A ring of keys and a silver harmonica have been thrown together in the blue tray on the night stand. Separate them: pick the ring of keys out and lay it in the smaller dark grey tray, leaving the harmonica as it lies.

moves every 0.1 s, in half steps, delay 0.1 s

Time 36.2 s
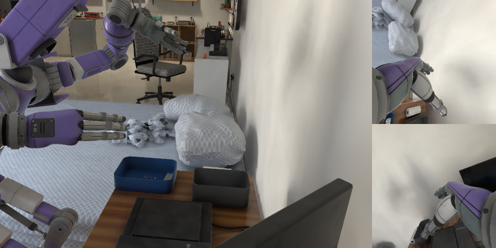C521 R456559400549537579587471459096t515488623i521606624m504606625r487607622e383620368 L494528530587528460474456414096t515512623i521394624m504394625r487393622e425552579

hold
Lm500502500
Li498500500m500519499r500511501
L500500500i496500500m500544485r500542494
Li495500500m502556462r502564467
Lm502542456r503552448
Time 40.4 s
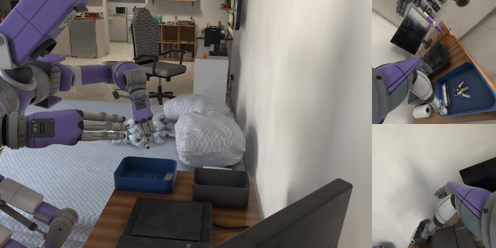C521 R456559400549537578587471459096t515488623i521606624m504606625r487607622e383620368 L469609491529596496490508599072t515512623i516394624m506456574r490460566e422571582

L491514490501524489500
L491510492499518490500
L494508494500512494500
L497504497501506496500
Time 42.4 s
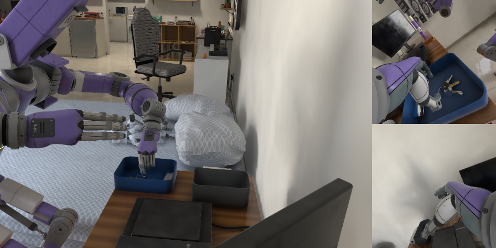C521 R456559400550537578587471459096t515488623i521606624m504606625r487607622e383620368 L468637487502600491507509599032t515486614i515421613m506456573r490460565e429582574

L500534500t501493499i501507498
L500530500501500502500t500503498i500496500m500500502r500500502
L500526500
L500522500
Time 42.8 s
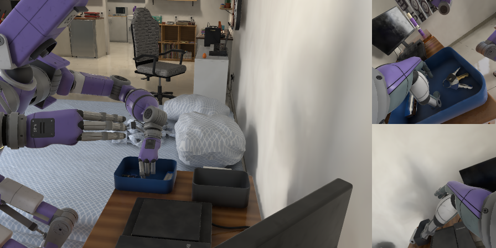C521 R456559400550537578587471459096t515488623i521606624m504606625r487607622e383620368 L468644487499600491507509599028t516483612i516423612m506457572r490460564e429585573

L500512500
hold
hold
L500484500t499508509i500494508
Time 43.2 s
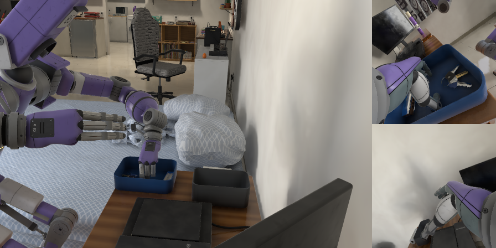C521 R455559400550537578587471459096t515488623i521606624m504606625r487607622e383620368 L468645487500600491507509599033t515486610i515419612m506456574r490460566e429586572

L496464501t499512514i500493513e500478506
L484460503500504500500t498509512
L470474505503508501500t501503506i500498506
L460488507503512501500t503500502i500498502
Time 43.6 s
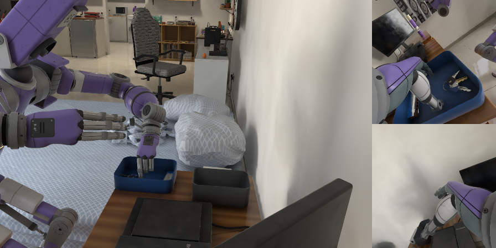C521 R455559400550537579587471459096t515488623i521606624m504606625r487607622e383619369 L466639488500600492509508599048t514497624i515411624m506456574r490460566e429583574

L454496507502514499500
L452500509504514499500
L456502508504514501500t498501500
L468508504503510501500
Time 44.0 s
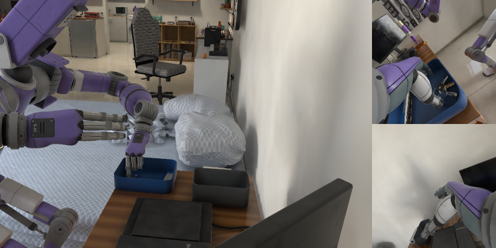C521 R455559400549537579587471459096t515488623i521606624m504606625r487607622e383620369 L456638490500600495518505598049t517497625i515409626m506456574r490460566e426582577

L482514502
L492520501500502500500
L498522501
L500514500
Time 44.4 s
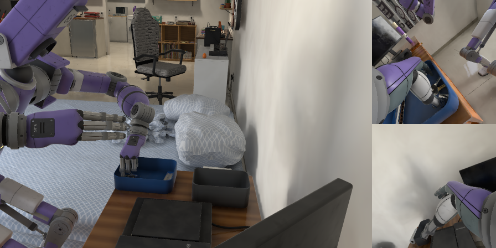C521 R455559400549537578587471459096t515488623i521606624m504606625r487607622e383620369 L453642490499600495522505597050t515498625i515409626m506456574r490460566e424583578

hold
hold
L501510502i500501499
L500514500494500502500t500498498i500503496
L500520500492500502500t500497497i500504494
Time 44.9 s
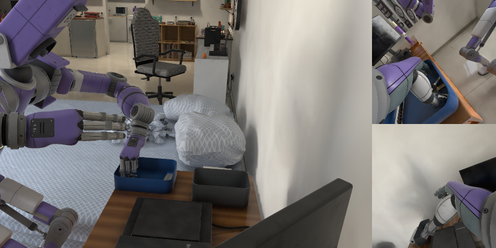C521 R455559400550537578587471459096t515488623i521606624m504606625r487607622e383620369 L453642490499600496522504598050t515498625i515410626m506456574r490460566e424583577

L501526502492500502500t500495495i500504492
L498530501t500492493i500504492
L497532497i500504493
Lt499490491i500504493
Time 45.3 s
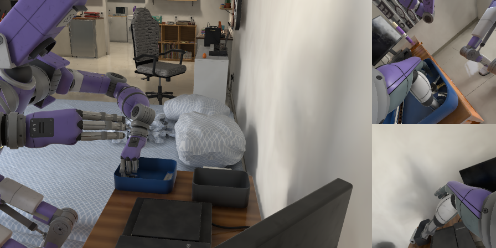C521 R455559400550537578587471459096t515488623i521606624m504606625r487607622e383620369 L453643491500600495521505598046t516497620i515416617m506456574r490460566e424584577

L497524497t500492491i500504493
Lt501493492i501504495
Lt502495496i501505498
Lt502495499i501505500
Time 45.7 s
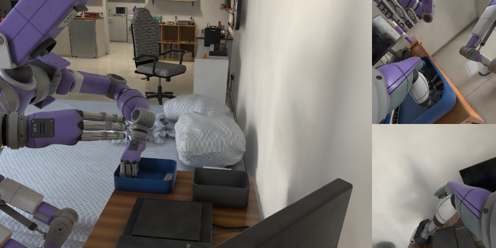C521 R456559400549537578587471459096t515488623i521606624m504606625r487607622e383620369 L453646490499600494522507597031t515486608i516422608m506456574r490460566e424585577

Lt501495500i500505500
L500504500504500501500t500497500i500503500e508492498
L499506498512500498500i500502499m500500499r500500499
Lt501496499i501504498m500500497r500500497
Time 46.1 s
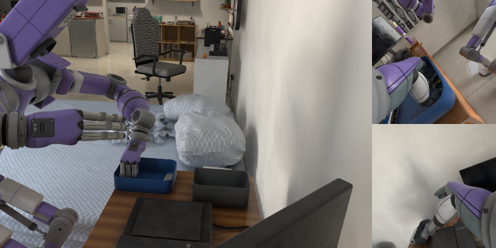C521 R455559400550537578587471459096t515488623i521606624m504606625r487607622e383620369 L453646490499600494522506597026t516482607i516426608m506456574r490460566e424585577

L500504500504500499500
Lt501495499i501505499m500500497r500500497
Lt500496499i500504500m500500497r500500497
L498502501
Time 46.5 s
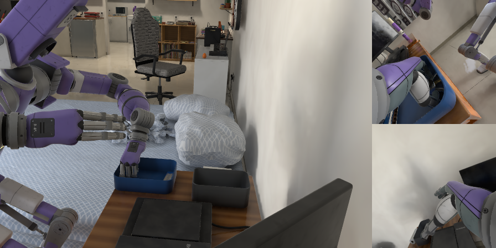C521 R455559400550537578587471459096t515488623i521606624m504606625r487607622e383620368 L453647490500600498522502598025t516481606i517426607m506456571r490460563e426584576

L498492501m500500497r500499498
L498480501
L500472500500496500500
L500470500500492500500
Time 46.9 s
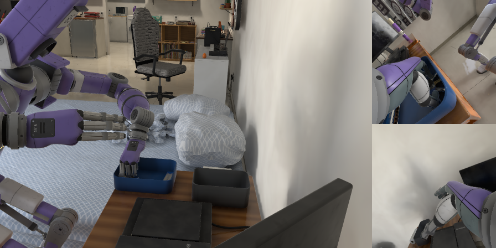C521 R456559400549537578587471459096t515488623i521606624m504606625r487607622e383620368 L453645490500600498522502598025t516481607i516426608m506456568r490459561e425583577

L500460500500482500500
L502444499500474500500
L502432499500468500500
L504430499501466502500
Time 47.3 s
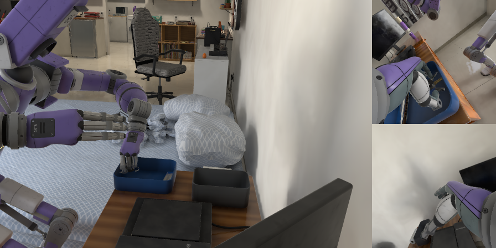C521 R456559400549537578587471459096t515488623i521606624m504606625r487607622e383620368 L453636490500600498510502599025t516481607i516426608m506456568r490459560e424580579

L515430495500466500500
L529436491500464500500e508470499
L540454487500464500500
L548472485498464501500
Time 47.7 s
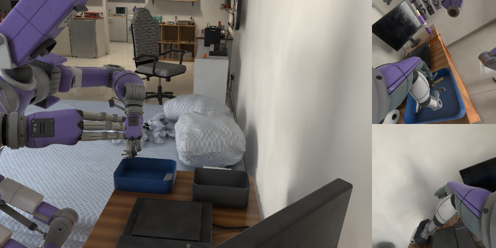C521 R455559400550537579587471459096t515488623i521606624m504606625r487607622e383620368 L456621489500600499484501599025t516481607i516426608m506456568r490459560e423574581

L559484481498462501500
L573492478500460500500
L584498475500460500500
L589500471500460500500e548500453
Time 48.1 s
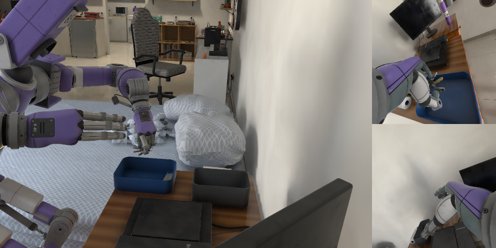C521 R455559400550537578587471459096t515488623i521606624m504606625r487607622e383620368 L468617485500600498458502591025t516481607i516426608m506456568r490459560e429573576

L588500472501462497500e545498452
L588500474501462497500e544500448
L590500473499462498500e543502444
L592502472499460498500e543502438
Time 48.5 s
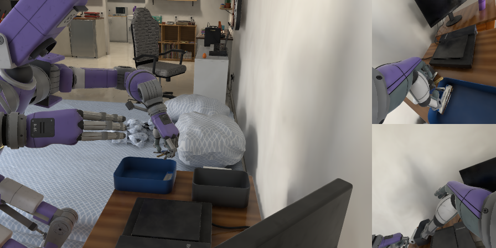C521 R455559400550537578587471459096t515488623i521606624m504606625r487607622e383619368 L487617479500600499433501575025t516481607i516426608m506456568r490459560e439573565

L589502471501460497500e542500434
L589500471501462497500
L590500473501462497500
L588500474500462500500
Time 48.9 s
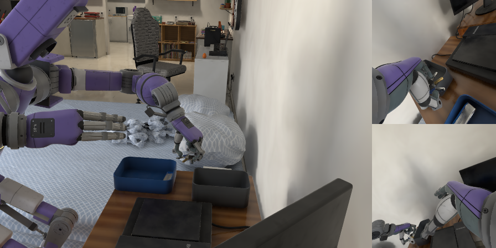C521 R456559400550537578587471459096t515488623i521606624m504606625r487607622e383620368 L507617473501600499415501553025t516481606i516426608m506456568r490459560e448573551

L588502472499460498500
L584504473501460497500
L565510479501466497500e515492424
L542516488501474497500
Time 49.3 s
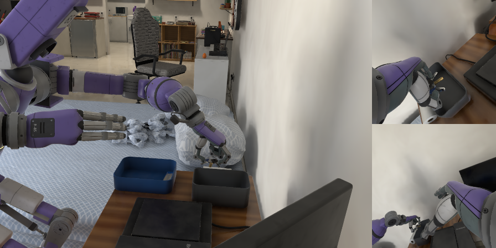C521 R456559400550537578587471459096t515488623i521606624m504606625r487607622e383620368 L525617467501600499403501526025t516481606i516426608m506456568r490459560e454573533

L525526494501480497500
L513534496502484499500
L506522498
hold
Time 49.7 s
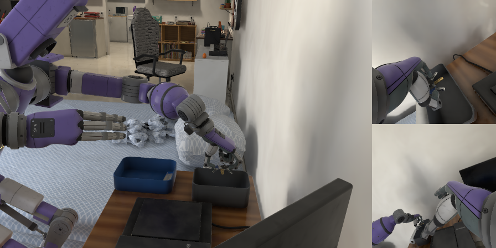C521 R456559400550537578587471459096t515488623i521606624m504606625r487607622e383620368 L532622465501600500401501510025t516481606i516426608m506456568r490459560e455574523

L501500502499500498500
hold
L500502500
L498504501
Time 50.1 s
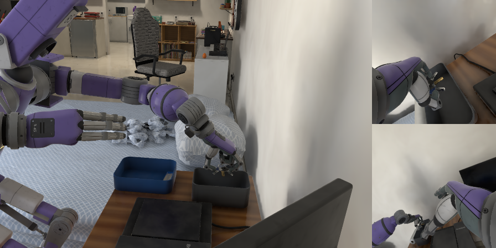C521 R456559400550537578587471459096t515488623i521606624m504606625r487607622e383620368 L532623465502600500400502509025t516481606i516426608m506456568r490459560e455574523

L496518501500498500500
L497538503500496500500
L497556503
L497564503500498500500
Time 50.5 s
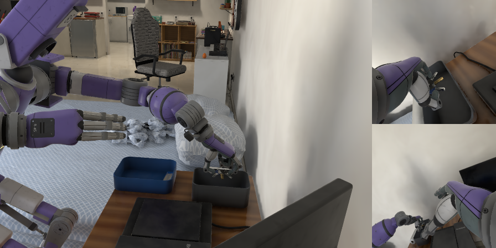C521 R455559400550537578587471459096t515488623i521606624m504606625r487607622e383620368 L531627465502600500400502508025t516481606i516426608m506456568r490459560e454576523

L496564501
L498554501
L500542500e498514492
L500528500
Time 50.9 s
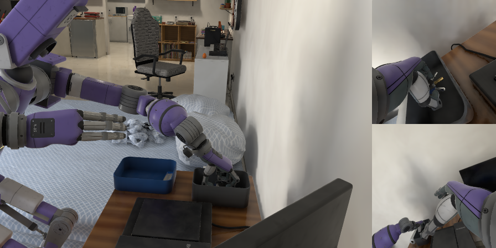C521 R456559400550537578587471459096t515488623i521606624m504606625r487607622e383620368 L531640466502600500400502507025t516481606i516426608m506456568r490459560e453583522

L500522500
L500520500
L500512500
hold
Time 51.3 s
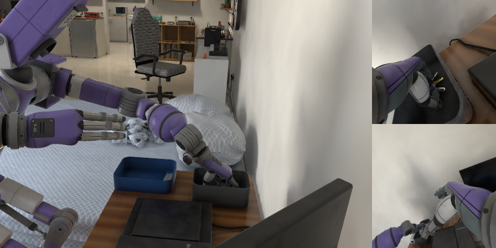C521 R456559400550537578587471459096t515488623i521606624m504606625r487607622e383620368 L531645466502600500400502507025t516481606i516426608m506456568r490459560e453585521

hold
L500498500t499498500i501504499
L500496500t500499500i500501500
L500490500t500501500i500499500
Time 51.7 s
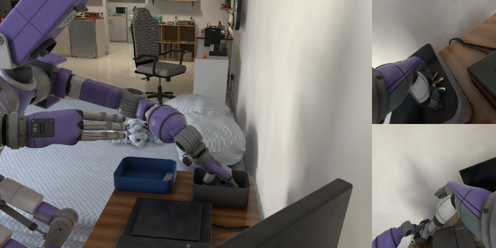C521 R456559400550537578587471459096t515488623i521606624m504606625r487607622e383620368 L531646466502600500400502507025t516481607i516426608m506456568r490459560e453585521

L500484500t499501500i500498500
L500478500t499502500i500497500
L500474500t499505503i499495502m500500501r500500501
L500464500t500509510i499490510m500500504r500501503
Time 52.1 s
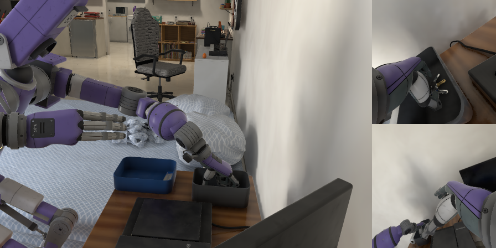C521 R456559400550537578587471459096t515488623i521606624m504606625r487607622e383620368 L531642466502600500400502507027t515482607i516424608m506456568r490459560e453584521

L500452500t500512515i499486517m500500505r500501504
L500434500t501516514i500487514m500500505r500501504
L500420500t501518508i500485506e508456510
L500408500498500494500t503517502i501487500e506452517
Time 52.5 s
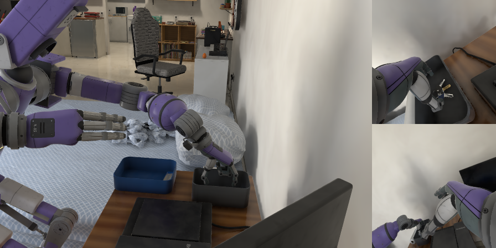C521 R456559400549537579587471459096t515488623i521606624m504606625r487607622e383620368 L531631466502600500400502507052t516499623i515407625m506457573r490460565e454580523

L496408501496500487500t499510499i500490498m500500501r500500501e503460528
L489422506493500477500
L482436508490500470500
L470452510489500466500
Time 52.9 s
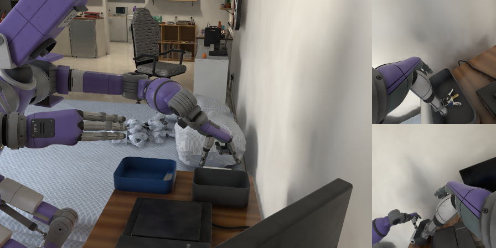C521 R456559400549537579587471459096t515488623i521606624m504606625r487607622e383620369 L530612466515599496401515506069t515512623i515398625m506457574r490460566e454572530

L458468514488500464500t500501500
L451478516486500464500
L449482517486500464500e474522561
L447484517489500466500e474520555
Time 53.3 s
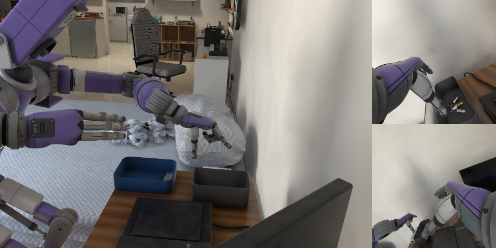C521 R456559400549537579587471459096t515488623i521606624m504606625r487607622e383620369 L522605469540591487409541503070t515513623i515399625m506457574r490460566e450574545

L447488517490500470500
L458492514493500477500
L471496509494500483500
L486500502
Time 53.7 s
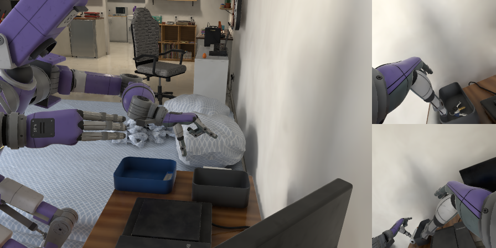C521 R455559400549537579587471459096t515488623i521606624m504606625r487607622e383620368 L513601472558579481419559500070t515513623i515399625m506457574r490460566e445579554

L496502501499500498500
L500500500
hold
hold
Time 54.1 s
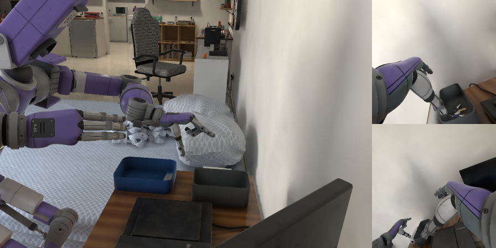C521 R456559400549537578587471459096t515488623i521606624m504606625r487607622e383620368 L512601472560578480421561500070t515513623i515399625m506457574r490460566e444580556

hold
hold
hold
hold
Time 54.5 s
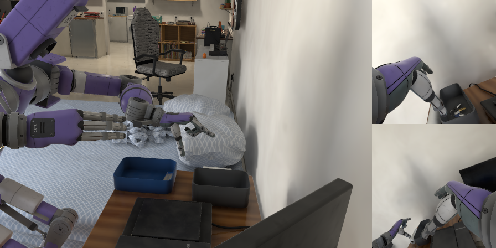C521 R456559400549537578587471459096t515488623i521606624m504606625r487607622e383620368 L512601472560578480421561500070t515513623i515399625m506457574r490460566e444580556

done
